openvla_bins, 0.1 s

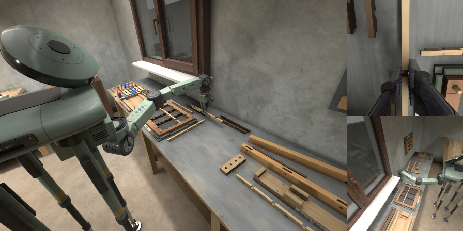R 240 -32 1177, 12 85 52, -83 37 -41, 9. Base. Camera 672, -12 -85 -52

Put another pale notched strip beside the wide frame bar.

114 126 119 128 128 128 0 128 128 128
